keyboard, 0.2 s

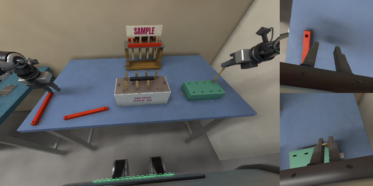R 441 272 419, -4 78 63, 100 0 7, 11. L -488 393 354, -2 99 17, 99 0 13, 36. Base. Head -4 50. Camera 444, 0 76 64, 100 0 0

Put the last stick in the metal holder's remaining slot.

R> a6 r43 s2 x11
